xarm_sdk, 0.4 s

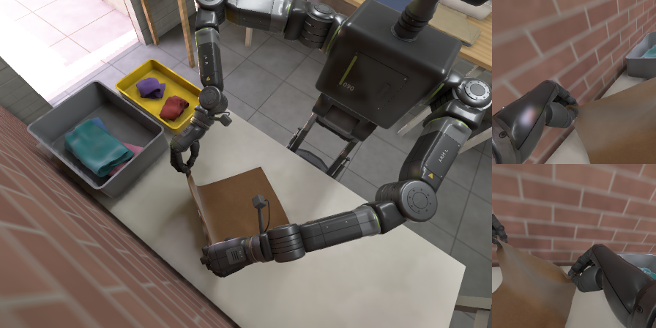R 560 -292 214, 45 37 -81, 87 -41 30, 0, tips 9 47 121, 18 51 124, 3 57 126, -12 46 120, -28 51 109. L 688 -85 215, 11 -39 -91, -84 45 -29, 0, tips 14 -49 120, 18 -59 126, 3 -52 123, -12 -49 122, -27 -52 109. Base. Camera 714 -11 892, -38 -20 -90, -60 80 7
right.set_servo_cartesian([559.5, -292.1, 214.4, 160.1, -30.1, 75.2])
right.set_gripper_position(0)
right.move_thumb(9.2, 46.7, 121.3)
right.move_index(18.3, 50.9, 124.0)
right.move_middle(3.0, 56.7, 126.1)
right.move_ring(-12.0, 45.6, 119.6)
right.move_little(-27.7, 51.3, 109.5)
left.set_servo_cartesian([688.5, -85.2, 215.1, -162.2, -16.5, -123.3])
left.set_gripper_position(0)
left.move_thumb(13.6, -48.7, 120.5)
left.move_index(18.4, -59.0, 126.1)
left.move_middle(2.8, -52.0, 123.1)
left.move_ring(-12.3, -49.4, 121.9)
left.move_little(-27.1, -51.9, 109.2)
base.move(0.0, 0.0, 0.0)

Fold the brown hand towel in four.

right.set_servo_cartesian([516.7, -254.4, 208.5, 159.4, -30.2, 75.5])
right.move_thumb(19.5, 72.9, 107.5)
right.move_index(19.3, 36.4, 117.0)
right.move_middle(4.7, 45.7, 120.3)
right.move_ring(-11.2, 44.8, 119.4)
right.move_little(-27.6, 51.2, 109.5)
left.set_servo_cartesian([644.3, -45.0, 208.4, -161.3, -16.6, -123.4])
left.move_thumb(19.3, -71.1, 107.8)
left.move_index(19.7, -37.3, 116.9)
left.move_middle(4.2, -46.9, 120.4)
left.move_ring(-12.3, -50.0, 121.9)
left.move_little(-27.1, -52.3, 109.3)
base.move(0.1, -0.1, 0.0)
